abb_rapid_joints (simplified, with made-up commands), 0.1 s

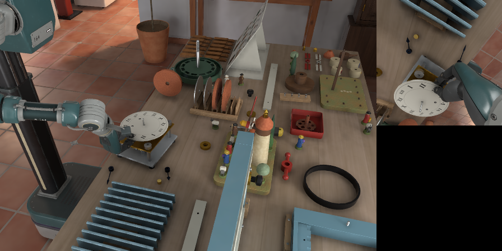R joints 65 65 -80 89 106 -64 118, 540 -234 914, 19 89 -42, -13 -40 -91, 0, tips 15 43 123, 25 54 126, 6 55 126, -10 43 56, -22 42 51. Torso joints 732. Base. Camera 952 -994 1622, -21 76 -62, 97 25 -2
MoveAbsJ [65.5,65.1,-80.5,88.7,106.2,-63.5,118.4], v10, fine, tool0;
g_MoveTo 0.0;
Set_thumb [15.4,43.5,123.3];
Set_index [24.7,54.0,126.5];
Set_middle [6.5,55.0,125.8];
Set_ring [-9.9,43.2,55.8];
Set_little [-21.8,41.6,50.5];
Set_torso [731.6];
Set_base [0.0,0.0,0.0];

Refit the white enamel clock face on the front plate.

MoveAbsJ [66.4,64.6,-81.2,89.4,103.5,-64.5,120.9], v40, fine, tool0;
Set_thumb [15.4,42.5,123.3];
Set_index [23.7,54.0,125.5];
Set_middle [6.5,54.0,124.8];
Set_ring [-10.1,42.5,56.0];
Set_little [-21.1,40.8,51.0];
Set_base [0.0,-0.1,0.0];
